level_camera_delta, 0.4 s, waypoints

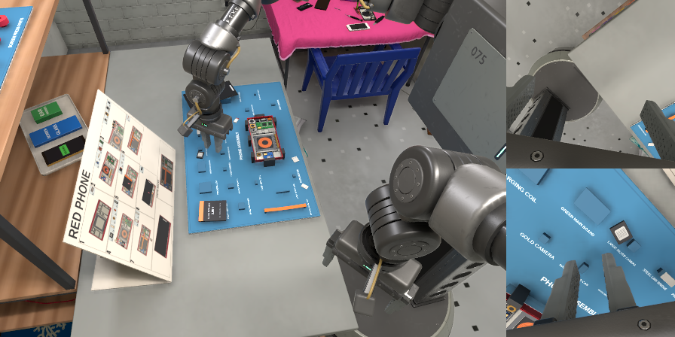R -110 775 658, 0 100 0, -90 0 44, 25. L 179 592 206, 0 100 0, -76 0 65, 110. Base. Camera 836, 0 80 60, 100 0 0

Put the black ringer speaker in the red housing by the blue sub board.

R459524505500464500500 L500500500 B500500500
